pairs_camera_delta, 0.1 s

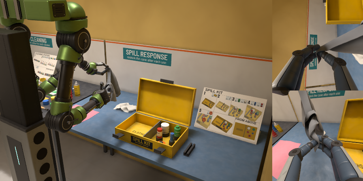R -196 26 1636, 30 -3 95, 95 10 -30, 0, tips 0 -7 145, 12 2 147, -12 1 147. L -205 -158 1718, 88 -5 47, -12 94 31, 0, tips 0 6 145, 12 -2 147, -12 -2 147. Base. Camera 1736, -1 -93 -38

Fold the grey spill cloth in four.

R: thumb thumb_x=+0 thumb_y=+4 thumb_z=-5 index index_x=+0 index_y=-1 index_z=-4 middle middle_x=+0 middle_y=-1 middle_z=-3 | L: position x=+0 y=+0 z=+0 thumb thumb_x=+0 thumb_y=-20 thumb_z=-11 index index_x=+0 index_y=+17 index_z=-9 middle middle_x=+0 middle_y=+18 middle_z=-9 | base forward=+0 left=+0 turn_left=+0.0
